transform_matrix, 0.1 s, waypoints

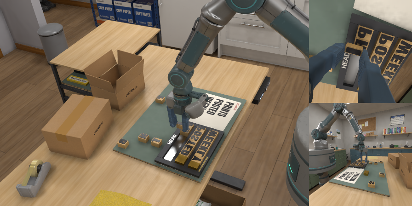R 554 -117 67, 1 -1 -100, -95 30 -1, 35. Base. Camera 362 856 982, 23 -75 -62, -97 -21 -10
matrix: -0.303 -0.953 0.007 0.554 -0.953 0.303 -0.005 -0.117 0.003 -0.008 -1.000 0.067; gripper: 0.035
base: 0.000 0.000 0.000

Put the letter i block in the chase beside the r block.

matrix: -0.316 -0.949 0.007 0.547 -0.949 0.316 0.000 -0.098 -0.003 -0.007 -1.000 0.061; gripper: 0.025
